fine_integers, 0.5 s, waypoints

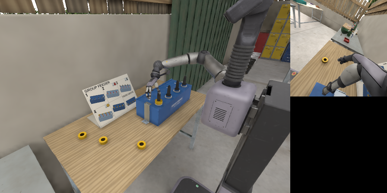R 454 -25 259, -36 7 -93, 19 98 0, 81, tips 12 -8 104, 20 86 105, 6 86 106, -8 34 55. Base. Camera -24 619 713, 57 -65 -50, -76 -65 0
45370,-2533,25930,-2622,-27538,-480,8060,1209,-786,10404,1988,8592,10541,571,8627,10563,-817,3367,5471,0,0,0

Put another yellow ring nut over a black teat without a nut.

41948,12938,16620,-3345,-27400,-633,8060,1227,-823,10438,1981,8584,10546,566,8649,10560,-817,3367,5571,0,15,-2
